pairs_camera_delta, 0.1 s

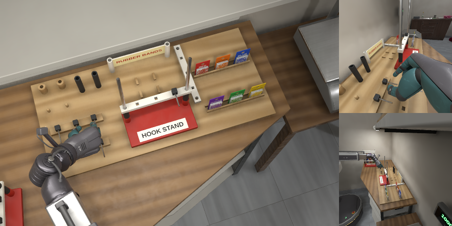R -248 41 1291, -19 -29 94, 96 -28 11, 10, tips 15 27 122, 16 68 123, 6 36 87, -9 31 78, -18 32 70. Camera 1324, 1 -37 -93

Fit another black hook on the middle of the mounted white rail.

position x=-32 y=+2 z=+29 rotation rx=+0.0 ry=-0.6 rz=-0.3 thumb thumb_x=+0 thumb_y=+0 thumb_z=+0 index index_x=+0 index_y=+0 index_z=+0 middle middle_x=+0 middle_y=+0 middle_z=+0 ring ring_x=+0 ring_y=+0 ring_z=-1 little little_x=+0 little_y=+0 little_z=+1
